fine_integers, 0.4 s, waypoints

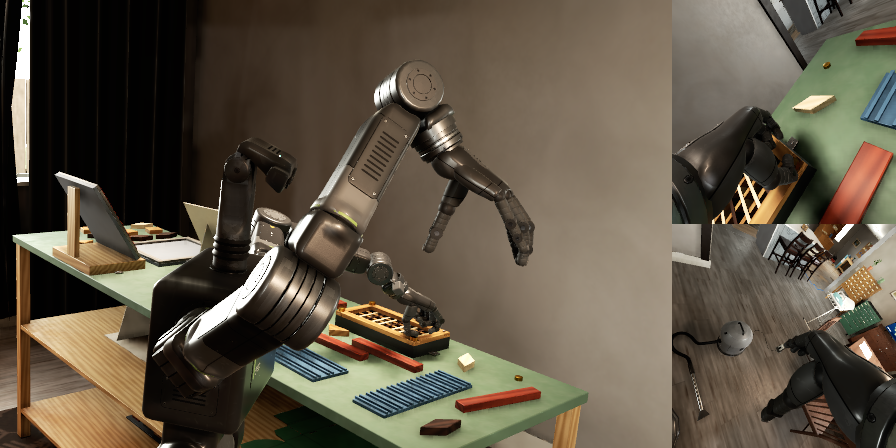R 421 -275 1361, 0 0 -100, 100 0 0, 96, tips 15 -12 123, 21 106 124, 4 106 125, -13 107 122, -28 104 102. L 360 665 916, 14 5 -99, -92 -36 -15, 14, tips 18 -26 108, 17 -67 108, 7 -43 74, -10 -41 66, -21 -39 59. Base. Camera 370 -1277 1572, -13 97 -19, 99 15 7
42059,-27454,136107,-22200,-22208,3,9600,1494,-1209,12305,2111,10567,12423,395,10633,12532,-1255,10670,12162,-2815,10437,10222,35974,66514,91633,-24910,17051,-1323,1438,1806,-2593,10791,1715,-6747,10783,662,-4315,7436,-1002,-4063,6576,-2116,-3907,5936,0,0,0

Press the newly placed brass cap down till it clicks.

42155,-27326,136099,-22199,-22203,2,9600,1492,-1200,12307,2113,10562,12425,393,10631,12533,-1256,10665,12164,-2816,10434,10224,35988,66525,91430,-24902,17059,-1319,1931,1876,-2103,11071,1700,-6746,10776,662,-4318,7399,-1007,-4072,6574,-2082,-3899,5940,7,8,-3
